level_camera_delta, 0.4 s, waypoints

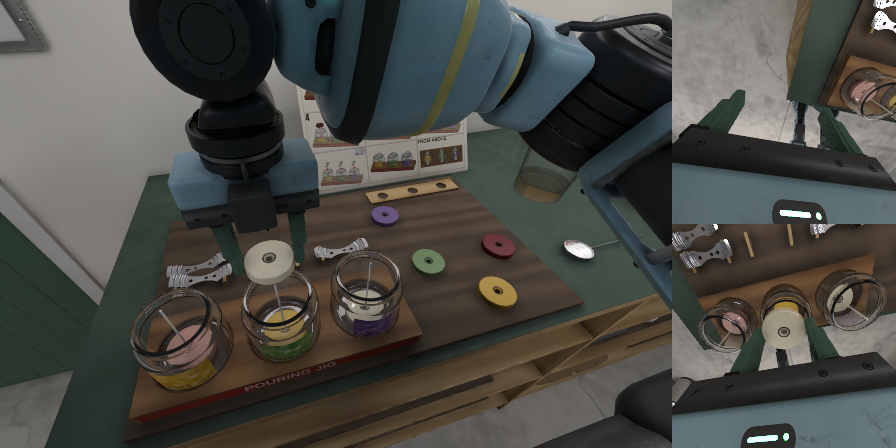R -74 234 204, 0 100 0, 96 0 27, 55. L -366 212 96, -1 100 0, 96 1 27, 98. Base. Head -16 42. Camera 403, 0 68 74, 100 0 0

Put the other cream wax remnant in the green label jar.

R505512484500500500488 L500500500 B500500500 E501500
